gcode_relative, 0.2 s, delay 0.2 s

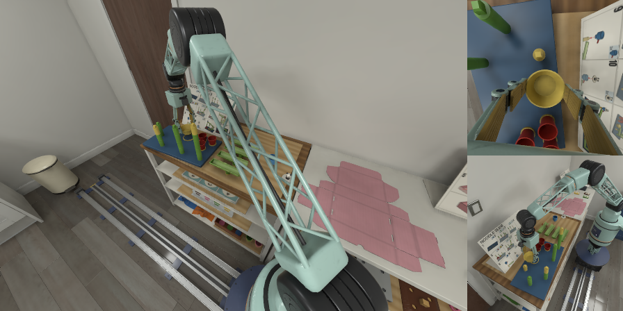R 1001 173 96, 0 0 -100, 48 -88 0, 88. Base. Head -20 43. Camera 59 182 666, 69 -25 -68, -34 -94 0

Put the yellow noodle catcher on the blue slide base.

G91 G1 X-11.1 Y0.6 Z-5.4 A0.0 B-0.2 C0.0 S85.8
